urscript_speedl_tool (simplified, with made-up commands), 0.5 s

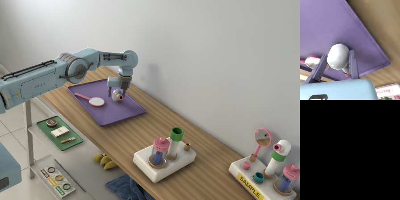R -6 781 1236, -1 100 0, 99 1 12, 56. Base. Camera 818, 9 53 84, 99 -17 0

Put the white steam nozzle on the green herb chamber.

speedl(in_tool([0.000, -0.003, 0.008, 0.00, 0.00, 0.00]), a=5)
rq_move(124)
set_base([0.000, 0.000, 0.000])
